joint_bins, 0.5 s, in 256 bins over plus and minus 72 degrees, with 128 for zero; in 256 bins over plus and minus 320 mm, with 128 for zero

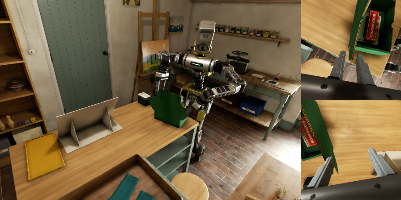R joints 104 3 -94 42 95 -89 -54, 616 -52 327, 21 1 -98, 98 5 21, 71. L joints 81 40 -83 69 113 -74 -63, 549 167 193, 0 -55 -84, -100 -5 3, 22. Torso joints 457. Base. Camera 1560 549 845, -71 -51 -48, -60 80 4

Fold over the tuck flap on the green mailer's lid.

127 136 123 146 132 131 138 165 124 124 127 127 126 133 128 22 128 128 128 128
